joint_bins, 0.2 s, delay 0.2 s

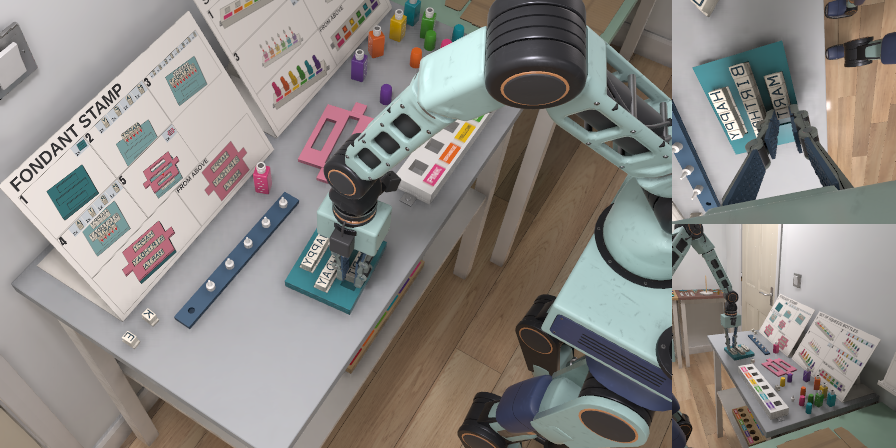R joints -45 39 -21 120 32 27 81, 400 186 44, 0 1 -100, -99 -13 0, 18. Torso joints 411. Base. Camera 75 722 1156, 30 -45 -84, -83 -55 0

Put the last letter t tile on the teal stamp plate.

127 127 127 129 128 128 128 61 128 128 128 128
